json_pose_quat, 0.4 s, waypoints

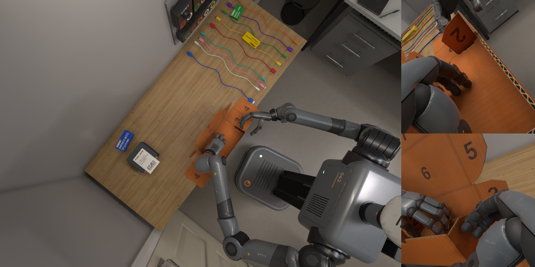R 418 -147 870, 15 90 -41, 99 -16 1, 45, tips 17 15 124, 26 76 124, 6 79 125, -15 79 121. L 518 6 838, 4 -2 -100, 14 99 -1, 85, tips 17 4 124, 28 -97 125, 6 -97 124, -17 -97 121. Base. Camera 583 71 2068, 3 -7 -100, -89 -46 0
{"right": {"position": [0.418, -0.147, 0.870], "rotation": [0.348, -0.638, -0.548, -0.415], "gripper": 0.045, "thumb": [0.017, 0.015, 0.124], "index": [0.026, 0.076, 0.124], "middle": [0.006, 0.079, 0.125], "ring": [-0.015, 0.079, 0.121]}, "left": {"position": [0.518, 0.006, 0.838], "rotation": [0.020, 0.071, 0.997, -0.006], "gripper": 0.085, "thumb": [0.017, 0.004, 0.124], "index": [0.028, -0.097, 0.125], "middle": [0.006, -0.097, 0.124], "ring": [-0.017, -0.097, 0.121]}, "base": [0.000, 0.000, 0.000]}

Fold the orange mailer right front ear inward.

{"right": {"position": [0.425, -0.112, 0.869], "rotation": [0.369, -0.622, -0.533, -0.439], "gripper": 0.047, "index": [0.026, 0.079, 0.125], "middle": [0.006, 0.078, 0.125], "ring": [-0.016, 0.078, 0.121]}, "left": {"position": [0.518, 0.009, 0.828], "rotation": [0.016, 0.070, 0.997, 0.003], "thumb": [0.018, 0.003, 0.124], "middle": [0.006, -0.099, 0.126]}}
